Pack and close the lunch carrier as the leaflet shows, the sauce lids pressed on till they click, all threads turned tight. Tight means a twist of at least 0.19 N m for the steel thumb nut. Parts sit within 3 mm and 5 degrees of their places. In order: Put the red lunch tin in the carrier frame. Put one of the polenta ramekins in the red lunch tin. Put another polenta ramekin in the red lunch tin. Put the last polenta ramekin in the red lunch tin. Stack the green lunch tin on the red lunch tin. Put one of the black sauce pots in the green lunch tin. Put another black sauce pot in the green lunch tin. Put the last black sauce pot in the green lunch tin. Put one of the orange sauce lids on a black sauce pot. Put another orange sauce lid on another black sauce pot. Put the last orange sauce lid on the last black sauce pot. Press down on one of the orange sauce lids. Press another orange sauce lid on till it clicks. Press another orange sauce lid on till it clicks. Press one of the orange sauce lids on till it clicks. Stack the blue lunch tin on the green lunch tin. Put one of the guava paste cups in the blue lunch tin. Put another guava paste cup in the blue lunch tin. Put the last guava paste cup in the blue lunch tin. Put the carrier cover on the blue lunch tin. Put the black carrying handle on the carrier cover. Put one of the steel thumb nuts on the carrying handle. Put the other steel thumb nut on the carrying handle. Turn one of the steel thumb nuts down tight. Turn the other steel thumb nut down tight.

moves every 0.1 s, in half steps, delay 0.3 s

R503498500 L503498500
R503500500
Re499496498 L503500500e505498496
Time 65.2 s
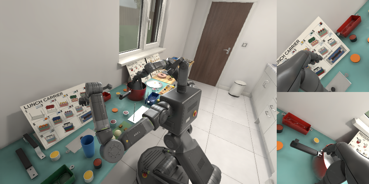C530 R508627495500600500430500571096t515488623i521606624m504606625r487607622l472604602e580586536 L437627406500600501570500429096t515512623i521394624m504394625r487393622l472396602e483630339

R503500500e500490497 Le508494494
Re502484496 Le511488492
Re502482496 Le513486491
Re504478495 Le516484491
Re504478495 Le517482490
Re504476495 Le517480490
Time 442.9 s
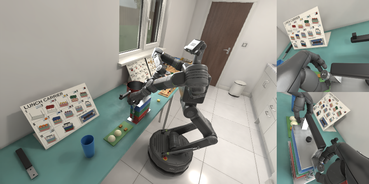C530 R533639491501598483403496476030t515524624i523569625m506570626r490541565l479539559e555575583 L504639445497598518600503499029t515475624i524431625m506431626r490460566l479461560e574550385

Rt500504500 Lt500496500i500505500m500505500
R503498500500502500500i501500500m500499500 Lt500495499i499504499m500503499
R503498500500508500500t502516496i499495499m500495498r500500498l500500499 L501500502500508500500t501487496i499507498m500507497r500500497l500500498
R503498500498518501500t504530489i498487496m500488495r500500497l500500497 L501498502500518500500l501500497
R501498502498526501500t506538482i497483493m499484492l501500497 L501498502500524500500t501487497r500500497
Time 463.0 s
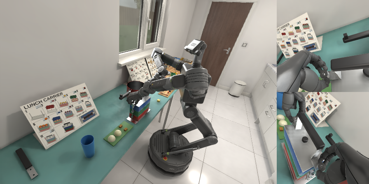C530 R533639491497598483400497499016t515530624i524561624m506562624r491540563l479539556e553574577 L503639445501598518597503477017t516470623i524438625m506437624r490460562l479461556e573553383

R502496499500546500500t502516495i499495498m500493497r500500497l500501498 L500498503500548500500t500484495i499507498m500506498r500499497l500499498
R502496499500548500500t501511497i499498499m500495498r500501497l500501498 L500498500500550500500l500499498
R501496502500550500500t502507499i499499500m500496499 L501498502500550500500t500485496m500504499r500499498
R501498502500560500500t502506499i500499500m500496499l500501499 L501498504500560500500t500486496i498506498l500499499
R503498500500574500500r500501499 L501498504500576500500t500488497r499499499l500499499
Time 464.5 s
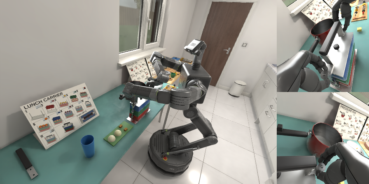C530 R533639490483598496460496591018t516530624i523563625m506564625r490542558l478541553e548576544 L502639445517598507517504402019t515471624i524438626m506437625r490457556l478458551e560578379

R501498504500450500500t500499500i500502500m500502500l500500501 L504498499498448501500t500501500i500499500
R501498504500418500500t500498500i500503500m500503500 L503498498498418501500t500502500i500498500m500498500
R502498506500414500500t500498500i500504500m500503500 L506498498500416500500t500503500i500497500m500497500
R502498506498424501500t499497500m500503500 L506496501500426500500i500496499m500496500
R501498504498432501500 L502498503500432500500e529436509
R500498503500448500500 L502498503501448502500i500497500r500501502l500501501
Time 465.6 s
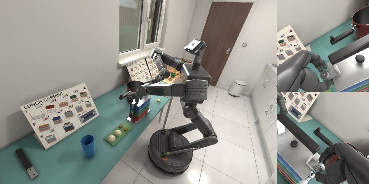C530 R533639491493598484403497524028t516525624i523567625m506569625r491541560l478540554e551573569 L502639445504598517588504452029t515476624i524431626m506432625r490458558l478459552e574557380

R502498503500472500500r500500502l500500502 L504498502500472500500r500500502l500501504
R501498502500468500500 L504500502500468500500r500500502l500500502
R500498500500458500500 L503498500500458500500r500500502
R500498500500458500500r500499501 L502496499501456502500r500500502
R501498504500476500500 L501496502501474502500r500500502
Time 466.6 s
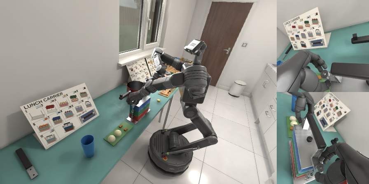C530 R533639491501599483403497476029t516524624i523569625m506569625r490540566l478539559e555575583 L503639445496598518600504499030t515476624i524431626m506431625r490459565l478460559e573552385

R504498499t499505500i500496500m500495500 Lt500495500i500506500m500504501
R504498499500502500500
R503498500500504500500t500504500i500496500m500496500 L502498503500502500500m500504500
R501498502498514501500t501505499i500499500m500499499 L501498502500514500500t500496499i499503499m500503499
R501498502498524501500t502516495i499495498m500494497r500500498l501500498 L501498502500526500500t501488497i499507498m500507497r500500498l501500498
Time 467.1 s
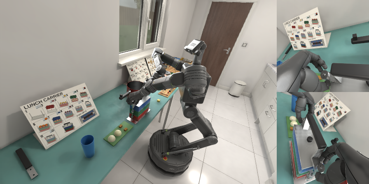C530 R533639491501599483403497476027t515526624i523568625m506567625r490540566l478539559e555575583 L502639445496598518600504499027t515475624i524433626m506432626r490459565l478460559e572551385

R503498500500530500500t503525491i499491497m500490495r500500497 L501498502500530500500t501487496r500500497
R502498499500532500500i499491497l501500497 L502498503499530498500t500487496m500507497l501500497
R500496500498532501500t504525490i499491497m500489495r500500497 L504498505499532498500t499486496i499507498m500508497r500500497e499472526
R498496501498532501500i499492497r500500497l500500498 L501498504500532500500t499485495i498509497m500509496r500500497l500500498
R500496500500534500500t505523492i499493498m499490496l500500498 L500498507501534502500t499484495l500500498
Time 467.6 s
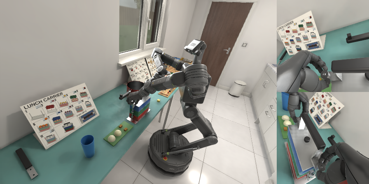C530 R533639490498598483400497494017t514531624i523562624m506563624r490540564l479540558e553574577 L502639445500598518598504482019t517470624i524437625m506435625r490459563l479460558e573548388

R500496500500542500500t505522492r500500497l500500498 L502498509501542502500m501508497r500500497l500500498
R502496499501550502500t504521492i499494498m499491496l500501498 L503498508502552499500t498484495l500499498
R502496499501554502500t504519494i499495499m500492497r500501497l500501498 L505496506502556499500t497484495i498510497r500499497l500499498
R500496500498556501500t504517494i499496498m500493497l500501498e493496433 L506496508502560499500
R500496500498566501500t505516495i499496499r500501498l500501498 L507496510500568497500t494485495m502504498l500499498
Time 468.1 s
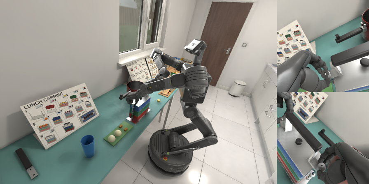C530 R533639490492598484404497527016t514531624i523562624m505563624r490540560l479540554e550573566 L502640445504599516587504452018t519470624i524437625m504437624r490460560l479460554e573562377

R502498499498580501500t505515495r500501498l500501498 L506498508500580497500t500487496i498512496m501504499r500499498
R502496499500578500500t504517495m500492497 L505498506503578498500t503491498i498509498m501504499
R502496499500568500500t504519494i499493498m500491497r500501499 L506498505503570498500t506493499i498508498r499499499
R502496499500546500500t504522493i499490497m500488496r499502499 L508498504502548499500t506493499i498507498m500503499r499498499
R503496500498522501500t504522492 L508498504500522500500t505495499i499506498m500501499
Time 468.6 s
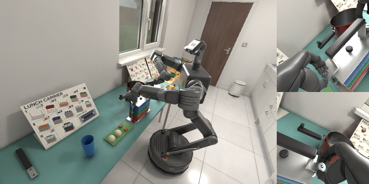C530 R533639490484598491436497577017t514531623i523563624m505564624r490541557l478541551e548575548 L501639445513599510544503410015t511468623i524437625m506439624r490458557l478459552e564577376

Rt504521493 L510498503t504496499i500505499r500499501
Rt504519494i499492498m500489496 L510498503499502498500t504497499i500504499m500499500r500501502l501500501
R501498502500500500500t503516495i499493498m500491497 L508498501m500499501r500501503l501501502
Rt503514496i499494498m500492497 Lr500501503l501501503
Rt502507498i500497499m500496499 Lt502498500i500502500r500500501l500500501
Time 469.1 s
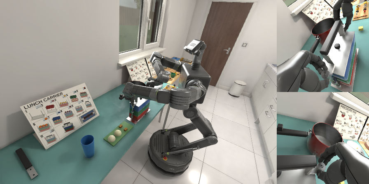C530 R533639490483598496459497591016t514532624i523563625m505564625r490543556l478542551e548576544 L501639446515599507518504402017t513471624i524437626m506439624r490457556l478458551e560578379

R500498503t500501500i500500499m500499500 L506498501499498498500t499500500i500500501m500501499r500499498l500500499
R498498504500478500500t500499500i500501500m500501500 L506500501499476498500i500499500m500500499r500500498
R499498506500438500500t500499500i500502500m500502500 L504500499499436498500t499501500i500498500m500499499r500500498l500499499
R501498504500414500500t500499500i500503501m500503500e509468566 L506498498500414500500t500502500i500497499m500498500r500500499l500499499
R502498506500418500500t500499499i500503500 L506498501500418500500t500503500i500496500m500498500
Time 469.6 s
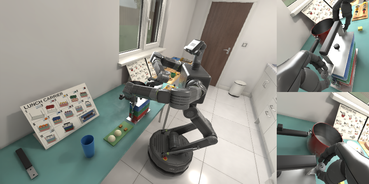C530 R533639490483598496458497591019t514530624i524563624m505564625r490543556l478542551e548576545 L502639446515599507519504402020t514472624i524437626m506438624r490457558l478459553e561578379

R502498506500426500500t500498499m500503500 L504496502500428500500t500503500i500496500m500497500
R501498504500436500500t500498499 L503498500500438500500
R500498503498454501500 L503496500501454502500r500500501e515436524
R501498502498470501500 L502498503500470500500t501501500i500499499m500499500r500500503l500500502
R501498502500478500500t500501500 L503498500500478500500t501500500m500499500r500501504l501502505e501434542
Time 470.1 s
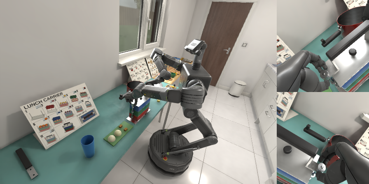C530 R533639491490599486410497544025t514527624i524566625m505568625r490543556l478542551e550571563 L502639446509598515577503436027t513475624i524432626m506434624r490457557l478458552e572567375

R501498502500480500500t500500501 L503498500500478500500m500498501r500503505l500501503
R502498503500480500500i500501501r500499502l500499501 L503496500500478500500t501500500r500502504l501502505e497430560
R502498503500478500500 L501496502500478500500r500502504l501501504e494432569
R501498502500478500500t500499500i500502501r500498506l501498505 L506498501499478498500r500500502l501501503e496446562
R501498502500478500500m501500500r500500504l501499504 L506498501499478498500r500500502l500500502e498474531
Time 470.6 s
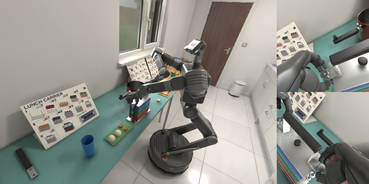C530 R533639491493598484402496520027t514525624i524566624m505569625r490543556l478542551e551572569 L502640446504598518590504456029t514476624i524431625m506432624r490459561l478460555e573553384

R501498502500478500500r500499503 L504500502500478500500r500500502l500500501e502508489
R500498500498476501500t501500500m501501500r500500502l500500502 L501496502501474502500r500500502
R501498502498464501500r500500503 L501498502500462500500
R501496502500458500500r500500502l500500502 L501496502500458500500
R501498504500472500500r500500502 L502496503498472501500
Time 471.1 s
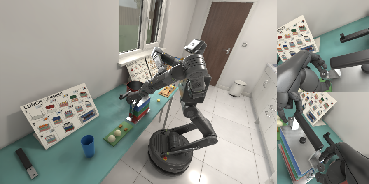C530 R533639491497599483400497500029t514524624i524569626m506569625r490541561l478540555e553572575 L502639446501598518597503474030t515476624i524431625m506431625r490460565l478461559e573543393

Rr500500502l501500502
Ri500501500
hold
Rr500499501l500499501
Rt500501500i500498500m500499500 Lm500501500
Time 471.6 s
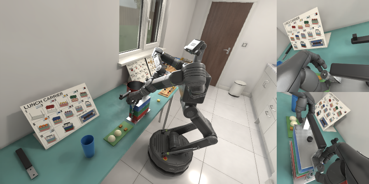C530 R533639491501598483403496476029t515525624i523569626m507570625r490541565l478540558e555574583 L502639446496598517600504499030t515476624i524431625m506431625r490460566l478461560e572549387

Rt500505500i500494500m500495500 Lt500496500i499504500m500505500
R504498499500502500500 L501496504
Rt500499500m500495500 Lt500496500m500504500
R503498500500502500500t501506498i500498499m500499499 L501498502500502500500t501500500i500499500m500501500
R501496502500508500500t502517495i499493497m499494497r500500497l501501498 L501498502500508500500t501486496i499506498m500507497r500499499l500500499
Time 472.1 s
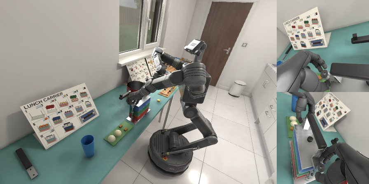C530 R533639491501598483403496476026t515526624i524566626m507567625r490540566l478539560e555574583 L502639446497598517600504499026t515474624i524432625m506433625r490460566l478461560e572549388

R502496503498518501500t503530489i498486495m499488494l501501497 L501498502500518500500t503471489i498513496m500514494r500500497l501500497
R501496502498524501500t504536484i498483494m499484493r500500497 L501498502500524500500t504465485i498517494m499517492
R500496503500526500500t504535484r500500497l501501497e493490470 L501498502500526500500t504468486r500500497
R500496503500526500500t504533486r500500497 L500498503500526500500t502472489i499513496m499515494r500500497l501499497e502482516
R500496503500526500500t503528489i497489496m500487495l500500498 L501498502500526500500t501479492i499510497m500511495r500500497
